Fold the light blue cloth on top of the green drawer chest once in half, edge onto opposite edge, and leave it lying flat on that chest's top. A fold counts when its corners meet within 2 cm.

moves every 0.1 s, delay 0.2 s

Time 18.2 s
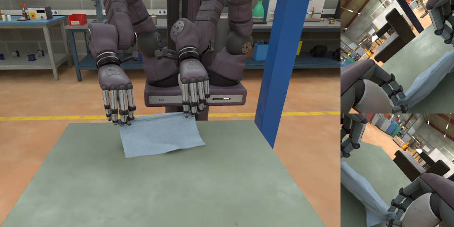C527 R471576389506597476544476413000t517531640i522546642m504545641r487543636l473545621e446475499 L514576400506597476495524597000t517467639i522453641m504455640r487458636l472455621e562471494

R504479490501500500500 L504481490502500500500
R504481490502500500500 L504481490
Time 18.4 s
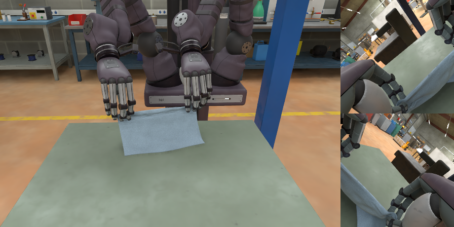C527 R471571386506597477544477413000t517531640i522546642m504545641r487543636l473545621e445475499 L515571398506597477495523597000t517467639i522453641m504455640r487458636l472455621e564470495

R504481491 L504482491502500501500
R504480487502500500500 L505479486
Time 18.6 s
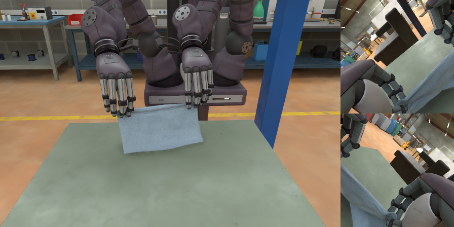C527 R472568384506597478544477413000t517531640i522546642m504545641r487543636l473545621e444475499 L515568396506597479495522597000t517467639i522453641m504455640r487458636l472455621e565470495

R508474476 L509473475
R511473464 L512471463
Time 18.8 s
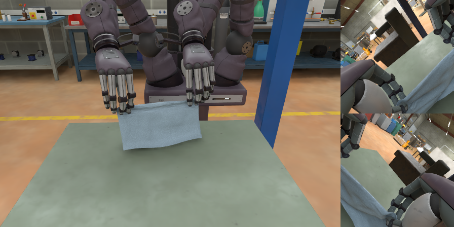C527 R472565383506598479543479413000t517531640i522546642m504545641r487543636l473545621e444476498 L516565395505598480495521598000t517467639i522453641m504455640r487458636l472455621e566470495

R513480455e507508462 L514478454
R515488451e513510456 L515488450
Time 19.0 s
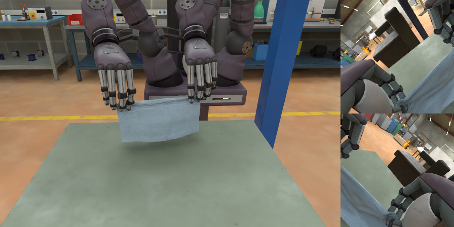C527 R474560378506598479543479412000t517531640i522546642m504545641r487543636l473545621e444477494 L517561390505598480495520598000t517467639i522453641m504455640r487458636l472455621e566471493

R516495450500500501500e519511454 L516495449
R516497449e524512453 L517498449
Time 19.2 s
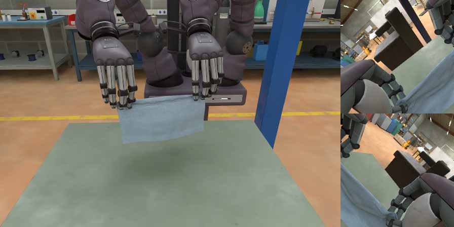C527 R475557370506598480543479412000t517531640i522546642m504545641r487543636l473545621e446478487 L519557382505598480495520598000t517467639i522453641m504455640r487458636l472455621e565472489

R516498449e528514454 L516499449
R516498449e531516455 L516499449
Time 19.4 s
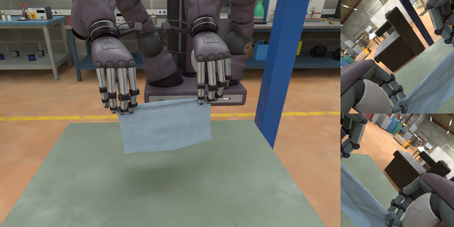C527 R478557361506598480544480412000t517531640i522546642m504545641r487543636l473545621e450480479 L521557373505598481495520598000t517467639i522453641m504455640r487458636l472455621e563474484

R515498451e530519456 L515499451
R514498456 L515499455
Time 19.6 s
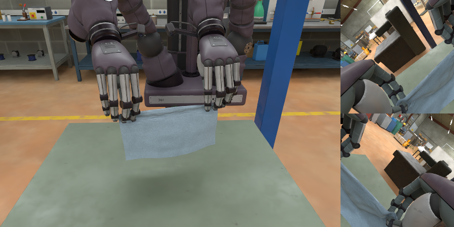C527 R480557352505598481544480412000t517531640i522546642m504545641r487543636l473545621e455483471 L524557364505598481495520598000t517467639i522453641m504455640r487458636l472455621e562477478

R511498465 L512499465
R508499476 L508499476
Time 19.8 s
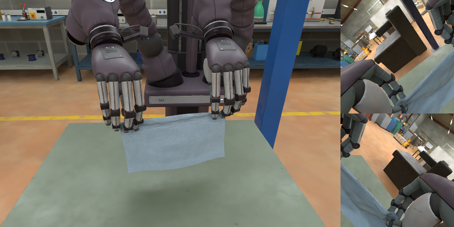C527 R483557343505598481544480412000t517531640i522546642m504545641r487543636l473545621e459486464 L526557355505598481495520598000t517467639i522453641m504455640r487458636l472455621e561481472

L504499488
L502499496
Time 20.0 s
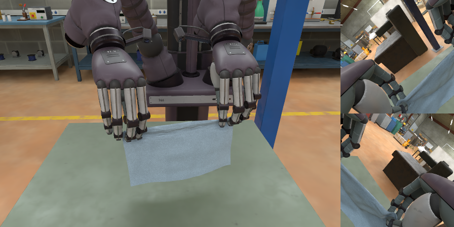C527 R484557337505598480544480412000t517531640i522546642m504545641r487543636l473545621e462489460 L528557349505598481495520598000t517467639i522453641m504455640r487458636l472455621e561483469

hold
R500499501
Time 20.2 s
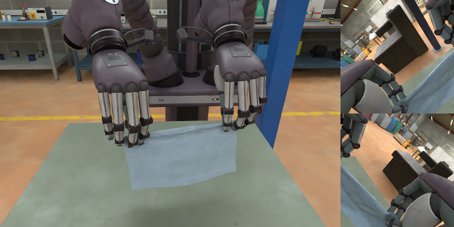C527 R485557335505598480544480412000t517531640i522546642m504545641r487543636l473545621e463489459 L528557347505598480495520598000t517467639i522453641m504455640r487458636l472455621e561484468

L501499501
hold
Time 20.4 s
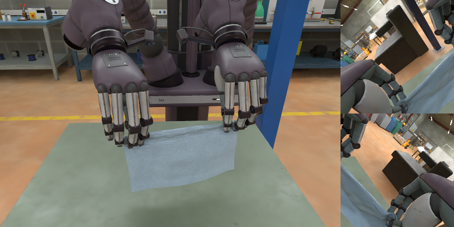C527 R485557335505598480544480412000t517531640i522546642m504545641r487543636l473545621e463489459 L528557347505598480495520598000t517467639i522453641m504455640r487458636l472455621e561484468

hold
hold
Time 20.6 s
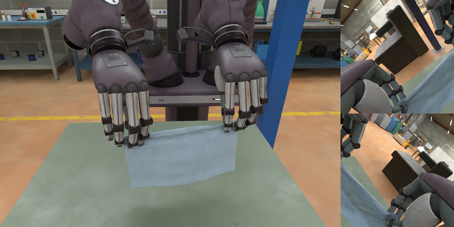C527 R485557335505598480544480412000t517531640i522546642m504545641r487543636l473545621e463489459 L528557347505598480495520598000t517467639i522453641m504455640r487458636l472455621e561484468

hold
hold
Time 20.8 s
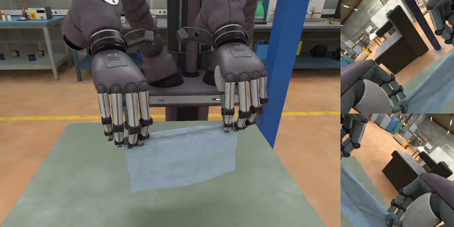C527 R485557335505598480544480412000t517531640i522546642m504545641r487543636l473545621e463489459 L528557347505598480495520598000t517467639i522453641m504455640r487458636l472455621e561484468

hold
hold
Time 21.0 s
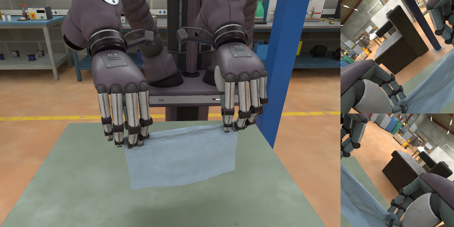C527 R485557335505598480544480412000t517531640i522546642m504545641r487543636l473545621e463489459 L528557347505598480495520598000t517467639i522453641m504455640r487458636l472455621e561484468

hold
hold
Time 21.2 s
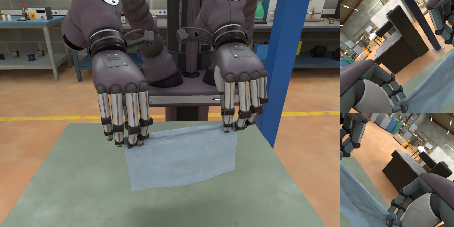C527 R485557335505598480544480412000t517531640i522546642m504545641r487543636l473545621e463489459 L528557347505598480495520598000t517467639i522453641m504455640r487458636l472455621e561484468

hold
hold
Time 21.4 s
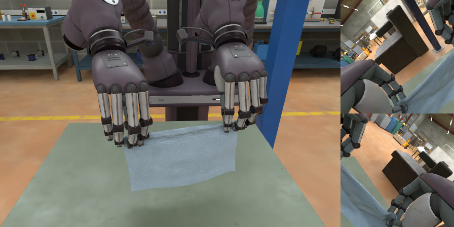C527 R485557335505598480544480412000t517531640i522546642m504545641r487543636l473545621e463489459 L528557347505598480495520598000t517467639i522453641m504455640r487458636l472455621e561484468

hold
hold
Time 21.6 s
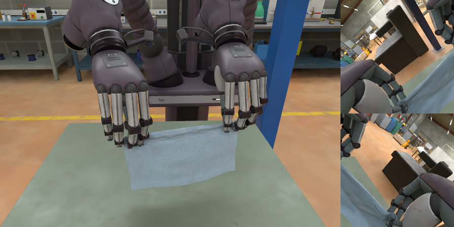C527 R485557335505598480544480412000t517531640i522546642m504545641r487543636l473545621e463489459 L528557347505598480495520598000t517467639i522453641m504455640r487458636l472455621e561484468

R503511492 L504515492
R504522488 L504530488
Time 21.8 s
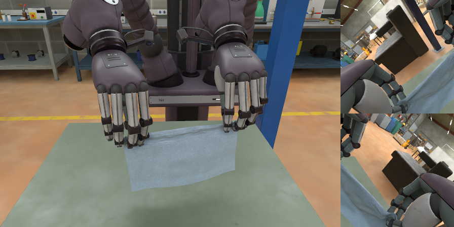C527 R485557335505598480544480412000t517531640i522546642m504545641r487543636l473545621e463489459 L528557347505598480495520598000t517467639i522453641m504455640r487458636l472455621e561484468

R497531510 L498539511
R488531543 L488536544
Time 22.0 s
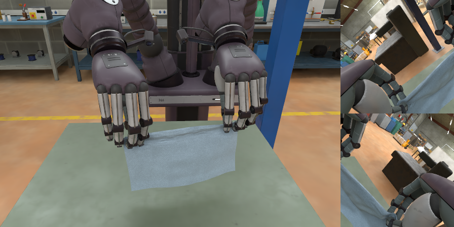C527 R485558334505598480543480412000t517531640i522546642m504545641r487543636l473545621e463491456 L529559345505598480495520598000t517467639i522453641m504455640r487458636l472455621e560486466

R483523565e456478543 L483526565
R485516563499500500500e460482542 L485517563499500500500
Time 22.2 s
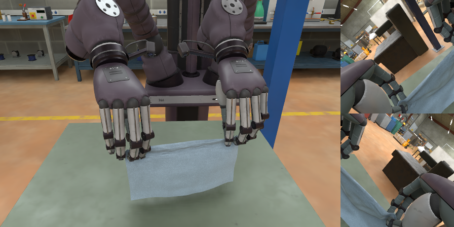C527 R486563333505598480544480412000t517531640i522546642m504545641r487543636l473545621e462492456 L529565344505598480495520598000t517467639i522453641m504455640r487458636l472455621e558487465

R488513550499499500500e468489534 L489514549
R490513542499499500500e473493530 L491513542499500500500
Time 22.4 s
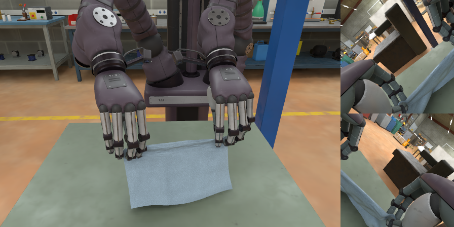C527 R482568346505598479543479412000t517531640i522546642m504545641r487543636l473545621e451486467 L525570358505598479495521598000t517467639i522453641m504455640r487458636l472455621e552481477

R490512540e471497529 L492511539
R492511536499500500500e466504525 L492509535499500500500
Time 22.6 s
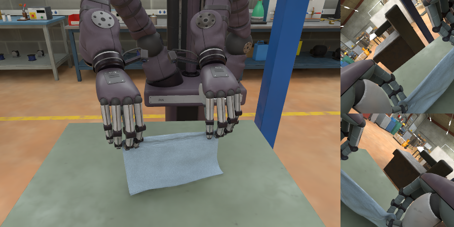C527 R480571354506598479544478413000t517531640i522546642m504545641r487543636l473545621e447485473 L523573366505598479495521598000t517467639i522453641m504455640r487458636l472455621e550479482

R493512530e461511519 L494508529
R495511524e459518515 L495508523
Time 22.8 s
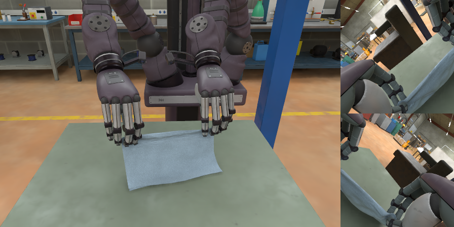C527 R479572359506597478544478413000t517531640i522546642m504545641r487543636l473545621e444485475 L522574371506597478495522597000t517467639i522453641m504455640r487458636l472455621e550478484

R495510522 L495508521500500500500
R495508521 L496508521
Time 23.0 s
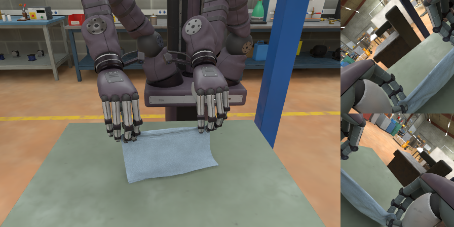C527 R477575365506597478544478413000t517531640i522546642m504545641r487543636l473545621e434488480 L520576377506597478495523597000t517467639i522453641m504455640r487458636l472455621e551476487

R495508522499500500500 L496508521499500500500
R495509522 L496508522
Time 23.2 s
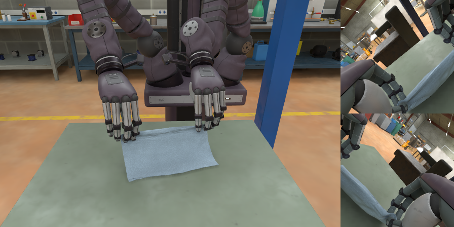C527 R476577369506597478544478413000t517531640i522546642m504545641r487543636l473545621e428491483 L519578380506597478495523597000t517467639i522453641m504455640r487458636l472455621e551476488

R493517529498500499500 L493514529498500499500
R491524537 L491520537498500499500
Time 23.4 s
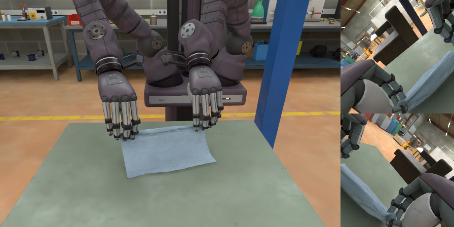C527 R475578372506597477544477413000t517531640i522546642m504545641r487543636l473545621e423494486 L519579384506597477495523597000t517467639i522453641m504455640r487458636l472455621e552475489

R490526538497500499500 L490524538498500499500e493500506
R492522532497500499500 L493523533498500499500e491501504
